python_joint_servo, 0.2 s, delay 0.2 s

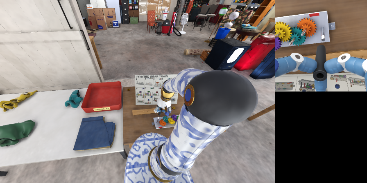R joints -4 2 -17 135 1 43 -67, 353 -67 189, 2 0 -100, 60 80 1, 13, tips 0 -15 132, 12 7 131, -13 7 132. Torso joints 595. Base. Camera 18 142 779, 68 -8 -73, -11 -99 0
arm.servo_j([-0.070, 0.038, -0.302, 2.349, 0.018, 0.742, -1.169])
arm.gripper.move(0.013)
arm.move_thumb(0.000, -0.015, 0.132)
arm.move_index(0.012, 0.007, 0.131)
arm.move_middle(-0.013, 0.007, 0.132)
torso.move(0.595)
base.move(0.000, 0.000, 0.000)

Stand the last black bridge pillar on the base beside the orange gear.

arm.servo_j([-0.082, -0.006, -0.290, 2.397, -0.003, 0.744, -1.113])
arm.gripper.move(0.000)
arm.move_thumb(0.000, -0.010, 0.129)
arm.move_index(0.007, 0.004, 0.128)
arm.move_middle(-0.007, 0.002, 0.127)
